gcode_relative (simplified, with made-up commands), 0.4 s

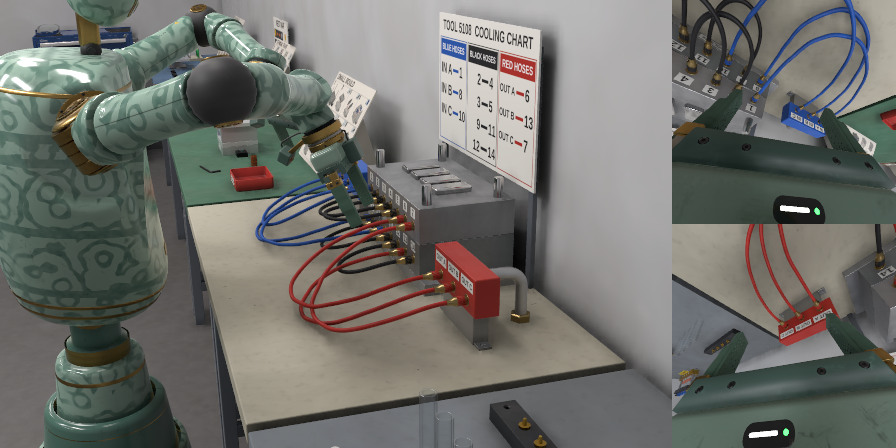R 476 -285 233, 38 -19 -90, 43 90 -1, 110. L 478 190 230, 39 17 -91, -41 91 -1, 109. Base. Camera 129 -1578 656, 22 92 -32, 97 -24 -4

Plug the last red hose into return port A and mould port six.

M2
